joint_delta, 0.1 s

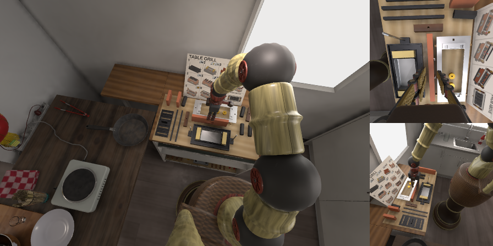R joints -25 29 36 90 0 25 -76, 527 232 125, 0 0 -100, 98 18 0, 32. Torso joints 420. Base. Camera 35 217 1047, 38 14 -91, 36 -93 0

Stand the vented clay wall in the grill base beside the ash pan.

R499507503497500493501500 B500500500
